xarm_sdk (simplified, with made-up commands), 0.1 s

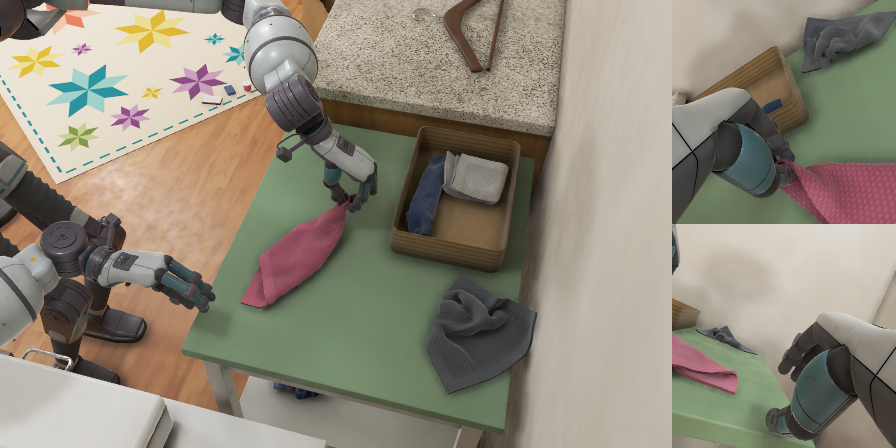R 582 -245 59, 71 -1 -71, 69 -20 69, 49, tips 22 23 153, 30 93 154, 6 93 155. L 808 42 80, -5 -1 -100, -100 -8 5, 0, tips 21 -49 152, 30 -69 155, 6 -67 153. Camera 1004 -855 1079, -16 63 -76, 97 23 -1
right.set_servo_cartesian([581.8, -245.4, 58.7, 135.7, -7.6, 81.2])
right.set_gripper_position(349)
right.move_thumb(21.6, 23.4, 153.1)
right.move_index(29.8, 92.8, 154.3)
right.move_middle(6.0, 92.7, 154.5)
left.set_servo_cartesian([808.4, 41.7, 80.0, 177.3, -0.2, -85.1])
left.set_gripper_position(0)
left.move_thumb(20.7, -48.5, 152.4)
left.move_index(29.6, -69.5, 154.7)
left.move_middle(5.8, -67.2, 153.2)

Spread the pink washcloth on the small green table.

right.set_servo_cartesian([590.8, -244.7, 74.5, 138.2, -13.0, 81.7])
right.set_gripper_position(330)
right.move_thumb(21.6, 25.4, 153.0)
right.move_index(29.8, 91.5, 154.2)
right.move_middle(6.0, 91.3, 154.0)
left.set_servo_cartesian([801.9, 29.0, 102.4, 178.3, 0.0, -83.6])
left.move_thumb(23.6, -67.2, 145.3)
left.move_index(28.9, -55.9, 149.5)
left.move_middle(6.1, -62.4, 151.1)
